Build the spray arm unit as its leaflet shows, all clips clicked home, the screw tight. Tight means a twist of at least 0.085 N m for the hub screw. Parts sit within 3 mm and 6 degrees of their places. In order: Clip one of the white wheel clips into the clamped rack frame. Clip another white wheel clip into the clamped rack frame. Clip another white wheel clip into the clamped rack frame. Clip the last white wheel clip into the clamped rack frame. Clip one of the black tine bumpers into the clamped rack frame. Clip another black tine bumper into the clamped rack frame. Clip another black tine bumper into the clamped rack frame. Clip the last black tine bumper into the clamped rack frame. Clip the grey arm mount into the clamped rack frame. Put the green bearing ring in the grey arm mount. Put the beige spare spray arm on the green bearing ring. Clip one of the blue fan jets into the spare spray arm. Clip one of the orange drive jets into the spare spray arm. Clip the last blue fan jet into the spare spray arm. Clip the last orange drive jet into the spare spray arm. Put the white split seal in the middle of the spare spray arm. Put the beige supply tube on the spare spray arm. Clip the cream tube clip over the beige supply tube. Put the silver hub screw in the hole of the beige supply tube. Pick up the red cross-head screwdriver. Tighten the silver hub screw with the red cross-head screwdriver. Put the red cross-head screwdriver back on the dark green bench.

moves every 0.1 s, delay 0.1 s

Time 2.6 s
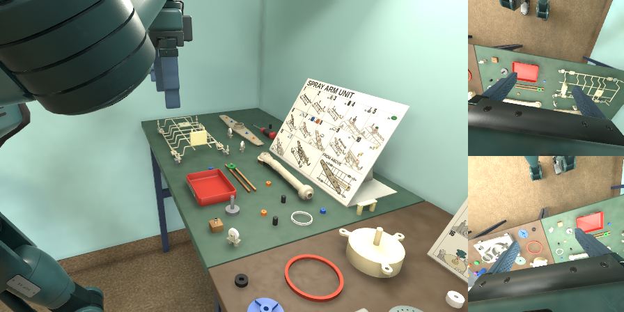C525 R474530371499600500466500594110e475502301 L448535454500600500467500594110e389504495

hold
R500503500 L500503500
R500510500e500510500 L500510500e500509500
R500518500e500518500 L500518500e500518500
R500522500e500522500 L500522500e500523500
R500520500e500521500 L500520500e500521500
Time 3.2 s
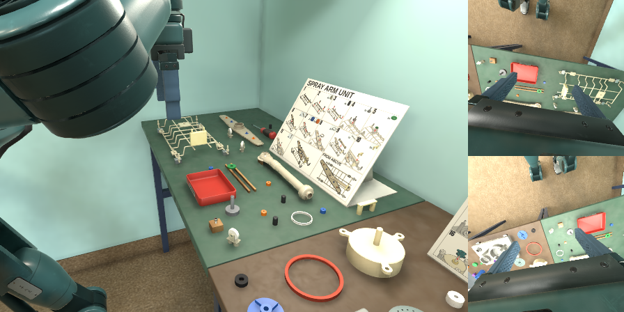C525 R474537371499600500467500594110e475508301 L448542454500600500467500594110e389510495

R500515500e500516500 L500515500e500517500
Re500509501
hold
L500500500
hold
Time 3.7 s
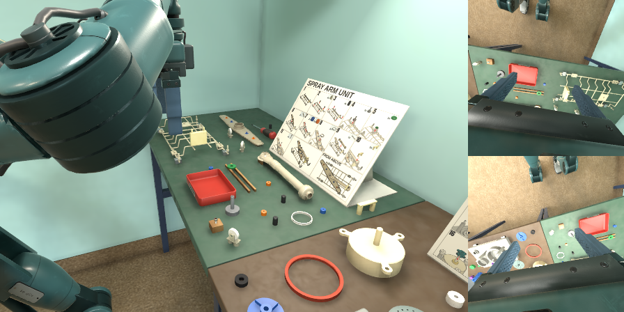C525 R474540371499600500467500594110e475512302 L448546454500600500467500594110e389515495

R500501500
hold
L501501500500500499500
L504501500500501498500
L508503501501501496500
L513504501501502494500
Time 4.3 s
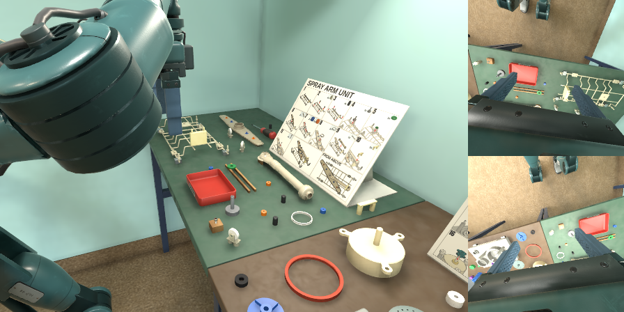C525 R474541371499600500466500594110e475513302 L449546454502600500467500595110e389515495

L517505501501503491500e497499501
L521505502502504489500e497498501
L524504503503506487500e498501501
L529504503504507485500e499503501
L532503504505509482500e499502500
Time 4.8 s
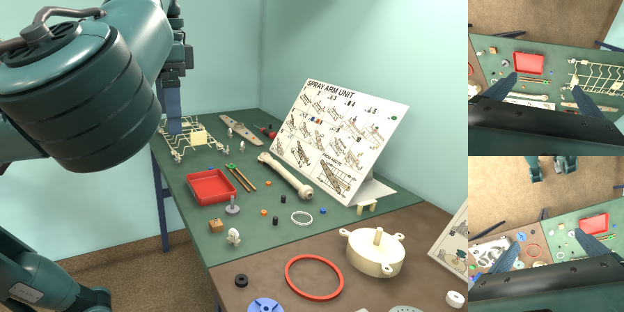C525 R474541371499600500466500594110e475513302 L459549455521598503475502597110e389515495

L535501503507511481500e498501501
L536498503508512479500e496502502
L538494501510515477500e498503501
L538491499512517476500e495504503
L537487496514520475500e496503502
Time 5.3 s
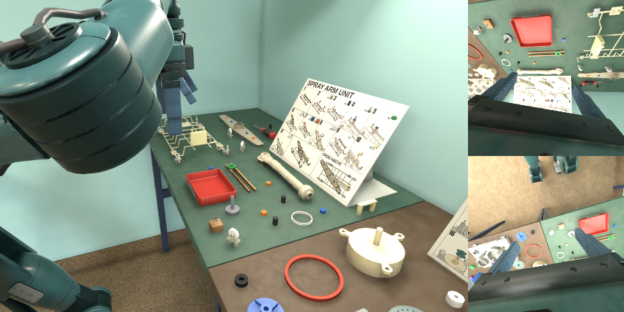C525 R474541371499600500467500594110e475513302 L478548456556583508497493600110e388517496

L535483491516522474500e496503502
L531480485518525474500e496503502
L525478478521527473500e496504502
L519476472523529472500e496505502
L511475465525531472500e496505502
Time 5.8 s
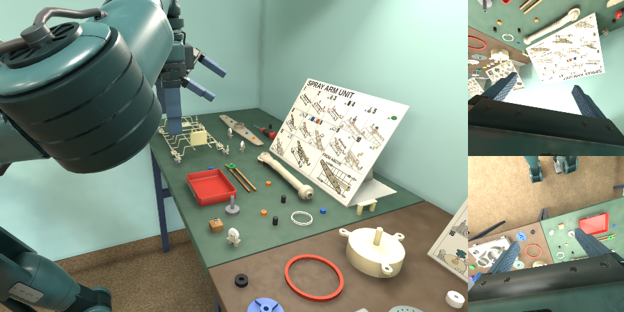C525 R474541371499600500466500594110e475513302 L494539450586551499524461589110e386518496

L502475459528532472500e496504502
L493477454531533470500e495502502
L485478452533534469500
L476480452536535467500
L468482455538534465500
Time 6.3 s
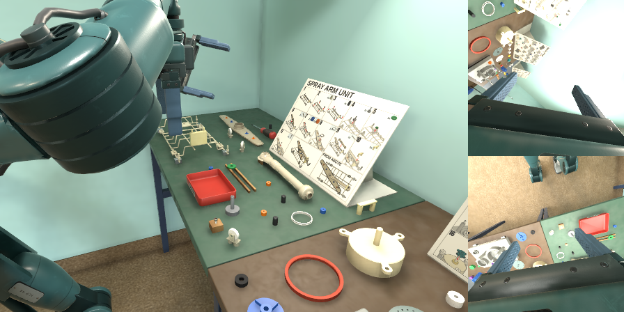C525 R474541371499600500467500594110e475513302 L492526426589510456524406526110e384519497

L463486460540533462500
L460490466542532459500
L458496473543532457500e495494500
L457502482542531456500e493492500
L459508492542531455500e493492500
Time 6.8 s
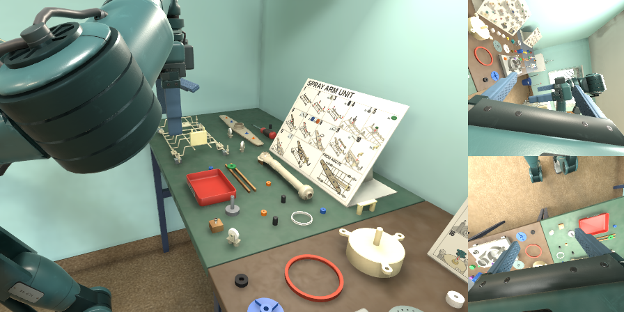C525 R474541371499600500467500594110e475513302 L472521407555508417449424460110e380516498

L462513501541531457500e493492500
L466518510540531459500e494494500
L470521518538532461500e494494500
L475522526537531466500e495492499
L478523533536531470500e494491499
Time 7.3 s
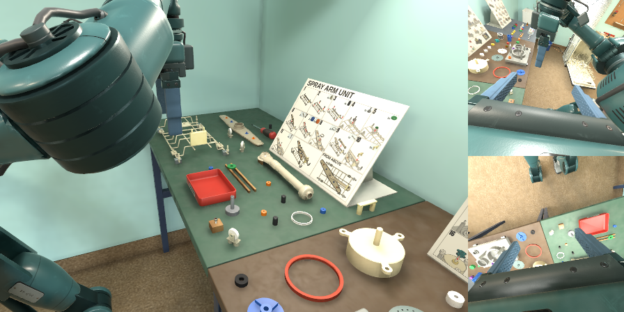C525 R474541371499600500466500594110e475513302 L455529410525540412403505474110e377514498

L481521538534530474500e494493499
L484518543532530478500e493494500
L486514546531528483500
L487510546529526487500
L488506545526524490500
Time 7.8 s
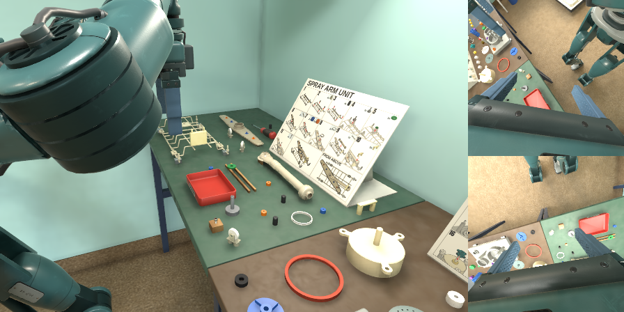C525 R474541371499600500466500594110e475513302 L445539430511579440420543542110e374510498

L489502544524522493500
L489500542522519496500
L490497538520517498500
L491495535517515500500e496492498
L491494530515512501500e496494499
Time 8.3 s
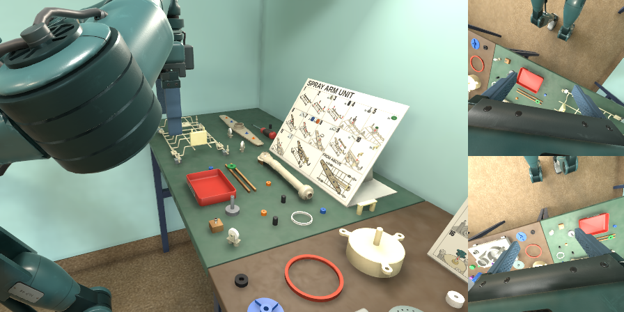C525 R474541371499600500466500594110e475513302 L439541455505598479451521585110e371509497

L492493525513510501500e497498500
L493494520510508501500e498499500
L494495517508506502500e498499500
L495496512505504502500e499497499
L497498507503503501500e499500500
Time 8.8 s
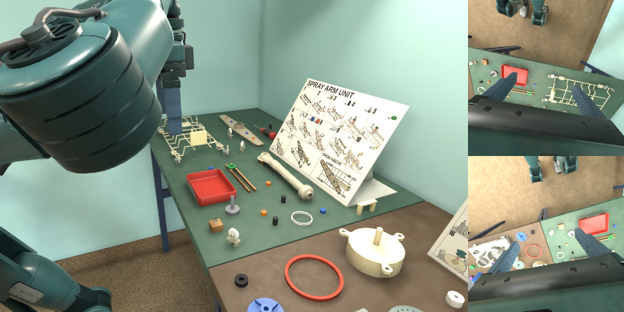C525 R474541371499600500466500594110e475513302 L435538466501600497464503593110e369508497

L499499503
hold
hold
R501502494500500500460e497495491 L502496493
R502506486500500500460e494492481 L505492484
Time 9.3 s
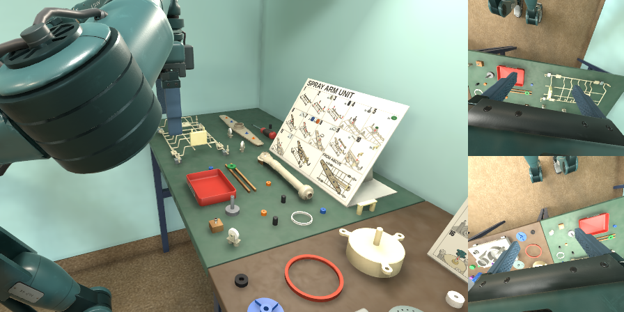C525 R474541371499600500466500594110e475512300 L434537468500600500466500594110e370507497

R505511474500500500460e490493469 L508484470501500500500
R507515464500500500460e486495460 L511478460
R508518457500500500460e482499454 L513475453
R508519453500500500460 L514474451
R508520452500500499460 L514473450e531470474
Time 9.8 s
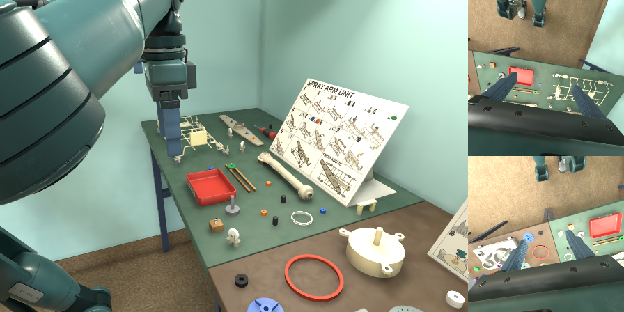C525 R476547357499600500467500594072e469510285 L439529451500600500467500594110e380498492

R508519452500500500466 L514474450500499500500e529470471
R508520452 L513473449e529472467
R508520452499500500500 L513473449e528475464
R508518456 L514474451e525476462
R507516460 L514474450e524478458
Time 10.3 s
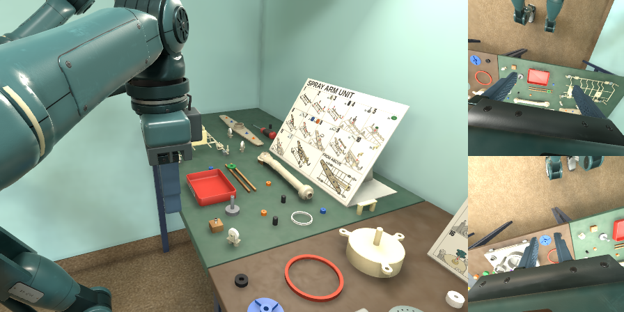C525 R481558329500600500466500594029e454521259 L446513422499600500466499594110e398481471

R505512470 L514474450e518476454
R503508481 L514474451e513475450
R502504491 L513474452500500499500e512479449
L512476455e513487452
L509483467
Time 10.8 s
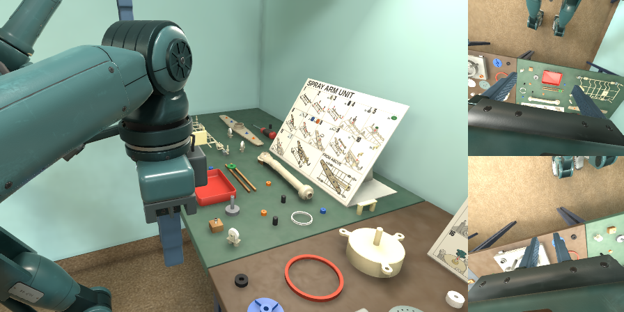C525 R483563318500600500466500594029e448524254 L453499395500600500466499594110e407470445

L507489479
L503495490
hold
L500500500
hold
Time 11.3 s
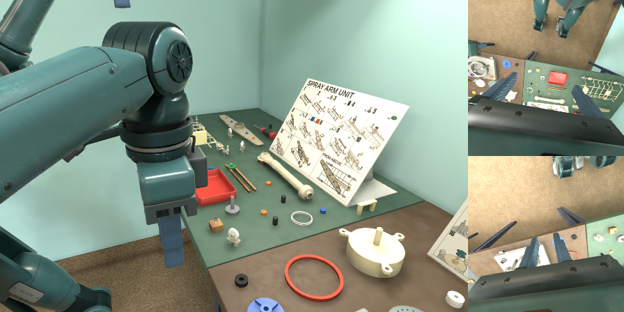C525 R483563318500600500466500594029e448524254 L455495387500600500466500594110e409469439

hold
B501502500
B502505500
B504509501
B505512501
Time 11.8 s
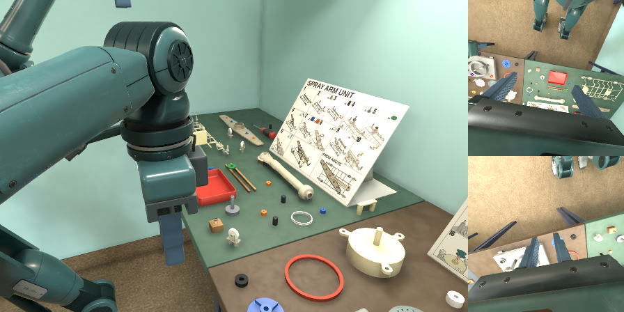C525 R483563319500600500466500594029e448524255 L455495389500600500466500594110e409469440

B507516502
B508519502
B510523502
B511525502
B512528502
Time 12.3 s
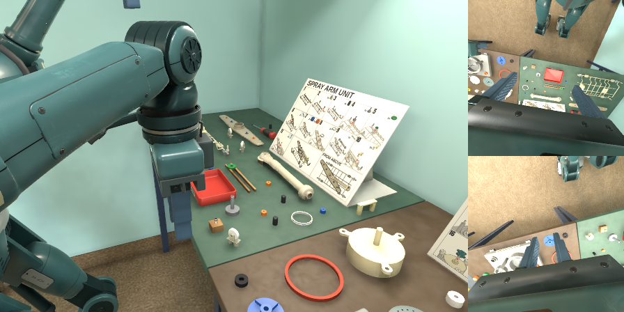C525 R484563332500600500466500594029e449524268 L456495402500600500465500594110e409469453

B513530502
B514533503
B515535503
B516537503
B516538503
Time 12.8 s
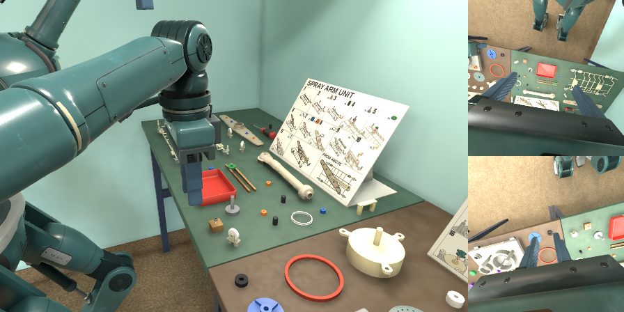C525 R485563350500600500465500594029e451524283 L457495419500600500465500594110e409469468

B517539504
B517540504
B517540503
B517541503
B517540503
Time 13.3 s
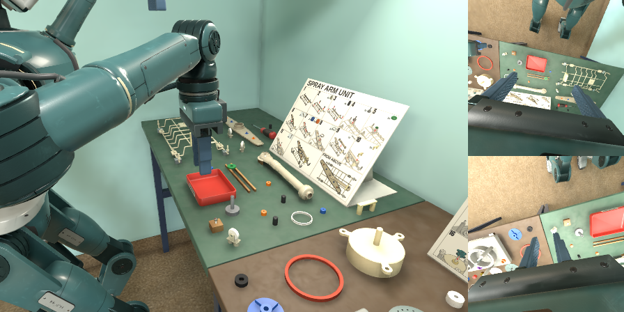C525 R487563374500600500464500593029e453524307 L457495443500600500463500593110e409469491

B517539504
B517538503
B516538503
B515536503
B514534503
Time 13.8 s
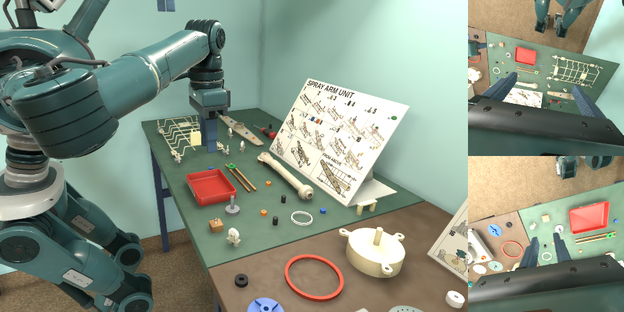C525 R488563400500600500463500593029e456524334 L458495468500600500462500593110e409469518

B513531503
B512529503
B512527502
B511523502
B509520502
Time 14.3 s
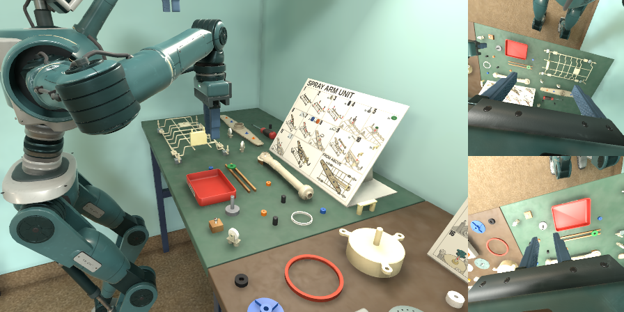C525 R488563416500600500462500592029e457524349 L458495484500600500461500592110e408469532

B507517501
B506514501
B504510501
B502506501
hold
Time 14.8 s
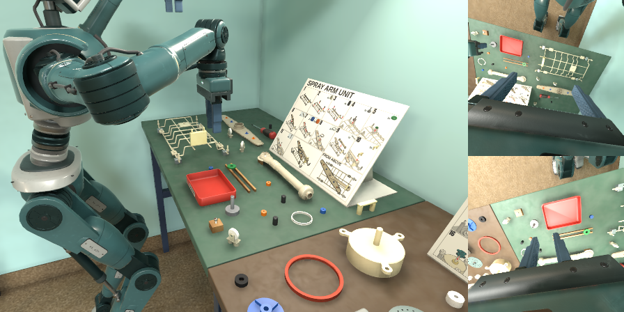C525 R489563425500600500461500592029e457524358 L458495493500600500461500592110e408469541

hold
hold
hold
hold
R500499500
R500498500
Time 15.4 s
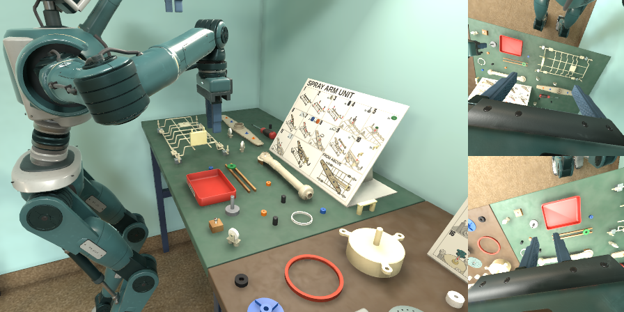C525 R489563425500600500461500592029e457524359 L457495493500600500461500592110e408469542

R500496500
R500495500
R501497497500502500500
R502501493500505500500
R504509485500510500500
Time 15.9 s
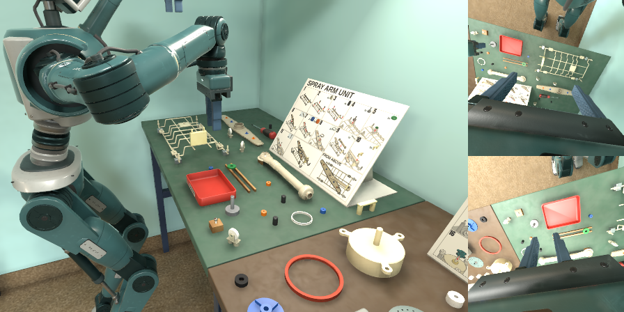C525 R489562423500600500464500593029e457524358 L458495493500600500461500592110e408469542

R506517479500515500500
R508522475500518500500
R509524473500519500500
R508525472500519500500
R508525472500519499500
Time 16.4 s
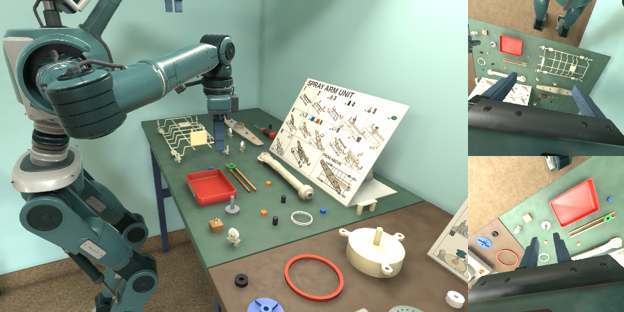C525 R493573411499600500495500600029e448528352 L458495493500600500461500592110e408469542

R508525472500520499500
R508524472500519500500
R508524472500519500500
R508524472500520500500
R508524473500519500500
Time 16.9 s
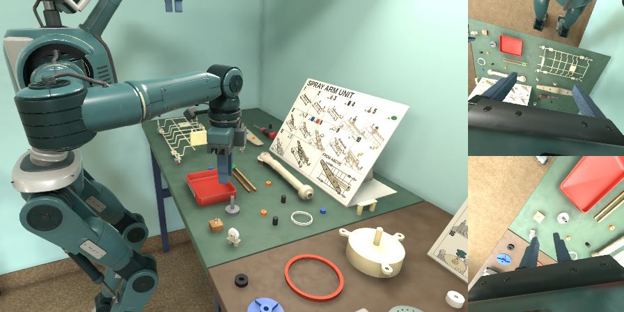C525 R496585397500600500527500596029e441530348 L458495493500600500461500592110e408469542

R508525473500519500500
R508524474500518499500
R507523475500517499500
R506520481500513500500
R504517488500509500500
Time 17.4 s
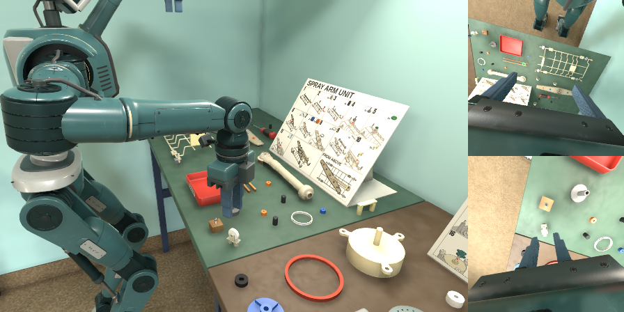C525 R501598383500600500558500581029e437531346 L457495493500600500461500592110e408469542

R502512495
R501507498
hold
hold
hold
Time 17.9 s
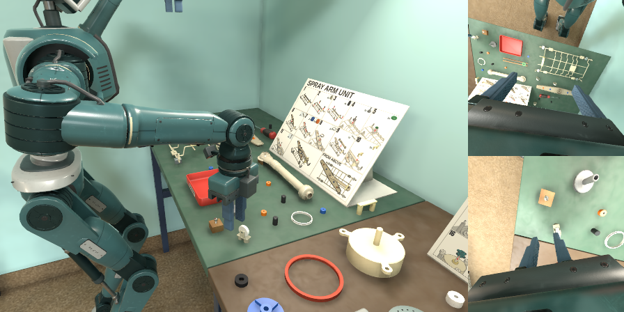C525 R501602381500600500561500579029e437531346 L458495493500600500461500592110e408469542

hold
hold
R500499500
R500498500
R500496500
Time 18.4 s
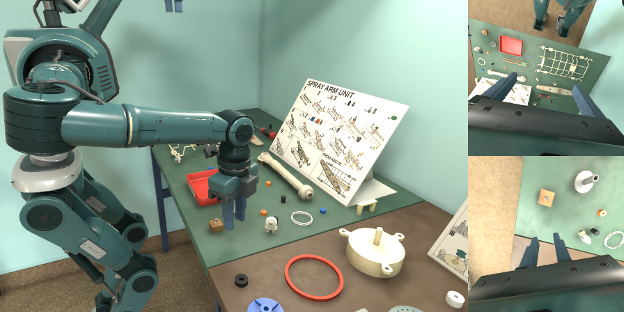C525 R501601381500600500561500579029e437531346 L458495493500600500461500592110e408469542

R501495501
R505495504
R512496507500499500500
R523498513499497500500
R530501518499496500500
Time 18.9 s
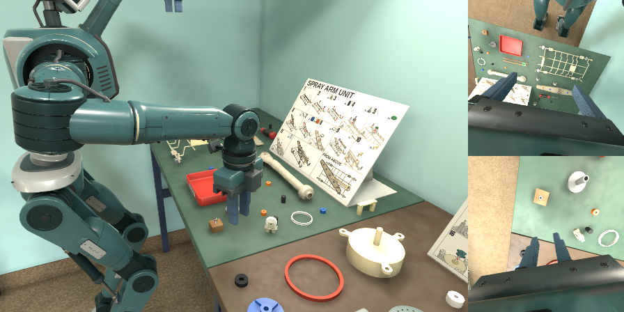C525 R506599384500600500560500580029e442531349 L457495493500600500461500592110e408469542

R528505518500496500500
R520508512
R510507506
R503505502e504498502
R500503500e500497499
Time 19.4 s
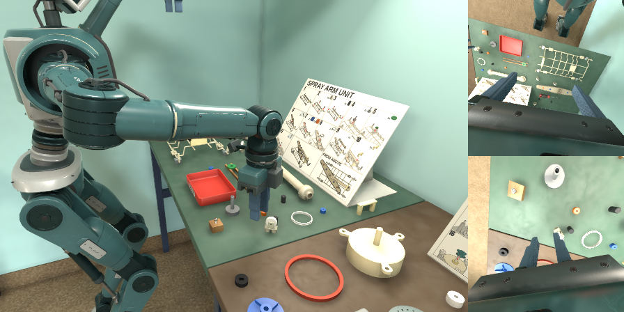C525 R515602390500600500557500582029e452532354 L458495493500600500461500592110e408469542

Re501498499
hold
hold
R499499500
R500498500
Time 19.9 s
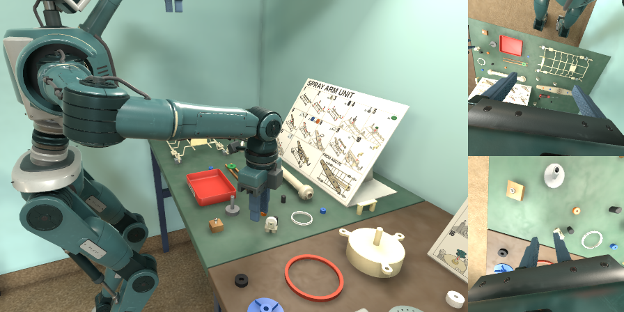C525 R515602390500600500557500582029e452531354 L458495493500600500461500592110e408469542

R500497499
R500496500500499500500
R501495500500498500500
R502494501500497500494
R505496502500494500500
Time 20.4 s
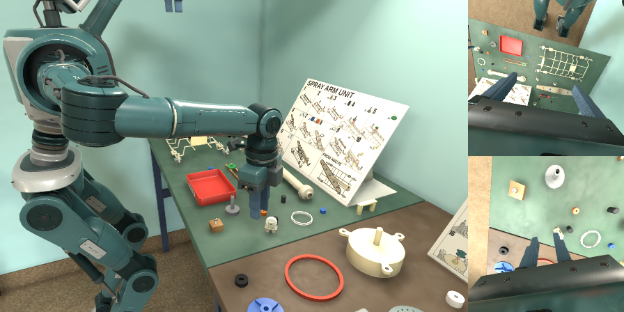C525 R516600390500600500555500584026e452531354 L457495493500600500461500592110e408469542

R508497504500490500500
R510499505500486500500
R512500506500484500500
R512501505500484500500
R510502505500485500500
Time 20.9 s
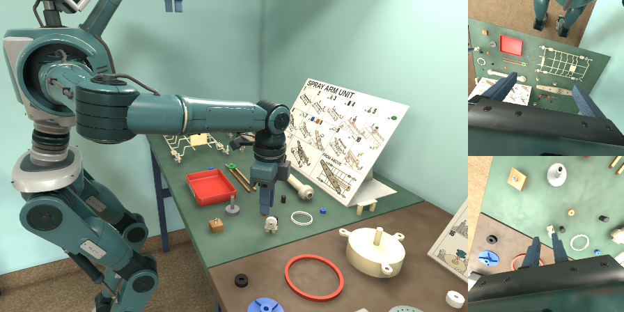C525 R520599392500600500536500593023e455531357 L457495493500600500461500592110e408469542

R507505503500489500500
R504507502499494500500
R502506501499498500500
R501504501500499500500
hold
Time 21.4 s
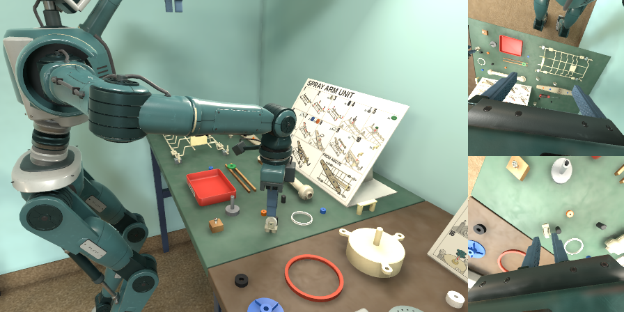C525 R523602393500600499522501597023e458531360 L458495493500600500461500592110e408469542

R500501500
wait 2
R500506500
R500512500
R500518500500501500500
R501520500
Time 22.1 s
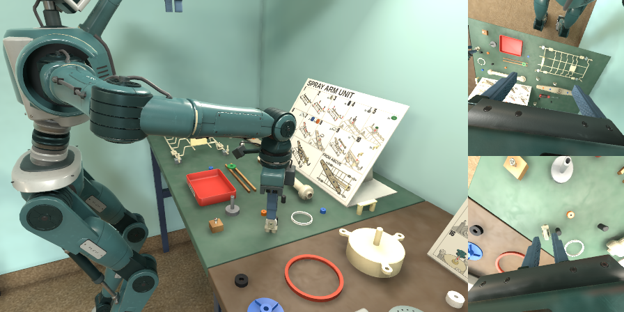C525 R523605393500600500522500598023e459532360 L457495493500600500461500592110e408469542

R500516500
R500509500
R500503500
hold
hold
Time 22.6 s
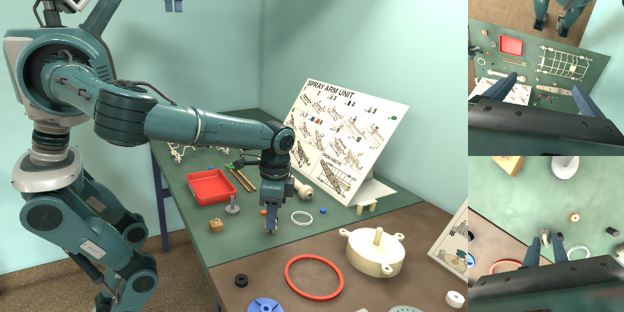C525 R523611393500600500523500597023e460534361 L457495493500600500461500592110e408469542

R500500500500500500477
hold
hold
hold
hold
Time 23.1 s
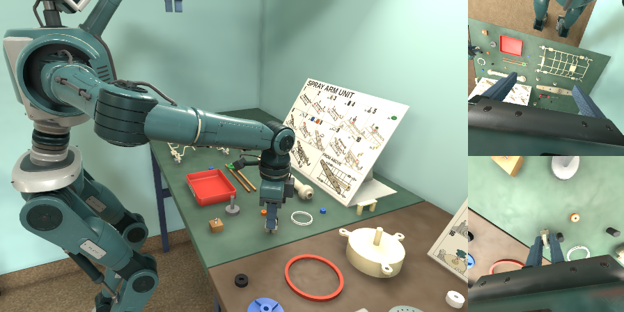C525 R523611393500600500523500597014e460534361 L458495493500600500461500592110e408469542

hold
R500496500
R500491500
R500484500
R499478500
R497476504500501500500
R493476510500503500500
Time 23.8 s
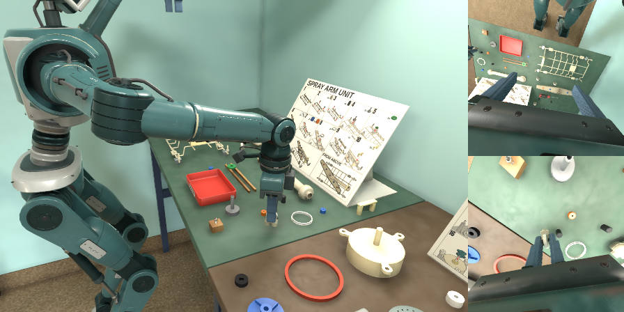C525 R523605393500600500523500597014e459532360 L458495493500600500461500592110e408469542

R484481522500506500500
R477485532500508500500e498494497
R471488540500510500500e500495499
R468490544501511500500e503497502
R468494544501511501500e506499506
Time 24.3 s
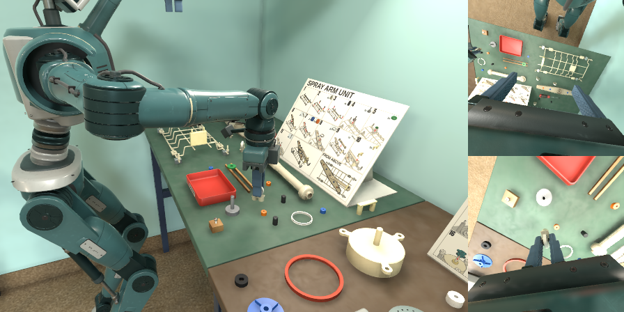C525 R512595409501600499536500593014e458530359 L457495493500600500461500592110e408469542

R468496545501512501500e509498509
R467498545501512500500e513498513
R467499546500512500500e516499517
R468500545500511500500e519498520
R467500545501511501500
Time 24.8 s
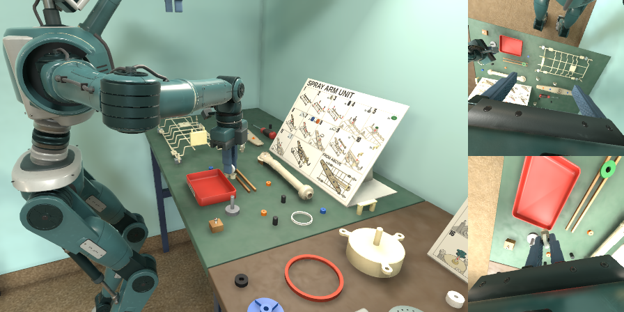C525 R497594430501600500553500585014e463529364 L457495493500600500461500592110e408469542

R467500545501512501500
R466500546501512501500
R468500545501511500500
R467500546501512500500e523499542
R466500546501512500500e521497547 Le500500500
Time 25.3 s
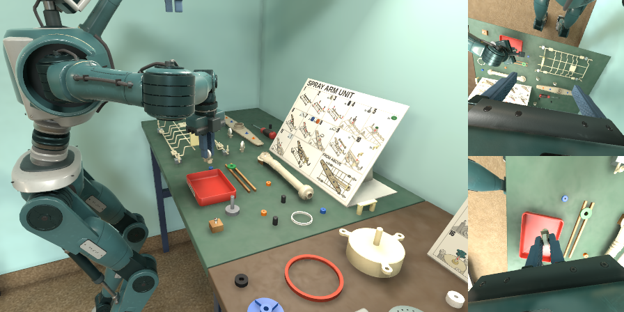C525 R478594456500600500571500571014e478529385 L458495493500600500461500592110e408469542

R467499546501512500500
R467500545501512500500
R467499545501512501500
R467501545501511501500
R468502545501511500500
